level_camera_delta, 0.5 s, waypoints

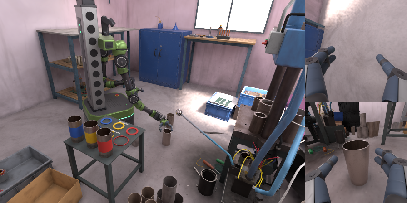R 169 989 1380, 9 9 -99, -100 0 -9, 90, tips 0 -54 146, 12 53 147, -12 53 147. L -100 875 1899, 57 68 45, -17 64 -75, 100, tips 0 59 146, 12 -58 147, -12 -58 147. Base. Camera 1119, 2 45 89, 100 -4 0

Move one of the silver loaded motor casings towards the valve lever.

R508513422500500500473t500513500i500487500m500487500 L500500500500500500499t500500500i500499500m500499500 B500500500
